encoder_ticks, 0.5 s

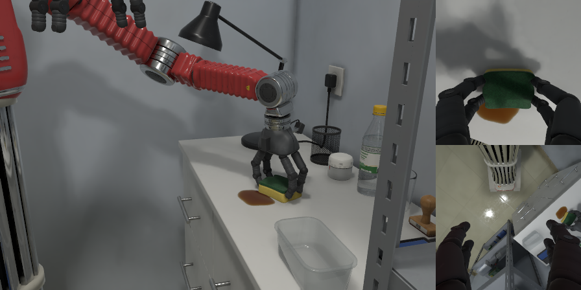R joints 92 7 -69 98 95 -111 3, 396 49 412, 0 0 -100, 0 100 0, 126, tips 18 -74 147, 18 74 147, -18 74 147, -18 -74 147. L joints 30 46 -30 75 -133 86 -11, 506 487 26, 3 9 -99, 94 -33 0, 74, tips 18 45 146, 18 -45 147, -18 -45 147, -18 45 147. Torso joints 561. Camera 838 -370 424, -48 82 -31, 86 51 0
3097,2125,1267,3165,3126,785,2077,126,18,-74,147,18,74,147,-18,74,147,-18,-74,147,2388,2573,1708,2897,529,3022,1927,74,18,45,146,18,-45,147,-18,-45,147,-18,45,147,561

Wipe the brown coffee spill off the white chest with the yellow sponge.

3096,2125,1266,3165,3126,785,2076,126,18,-74,147,18,74,147,-18,74,147,-18,-74,147,2334,2552,1704,3030,494,3065,2040,59,18,42,147,18,-40,147,-18,-40,147,-18,40,147,561
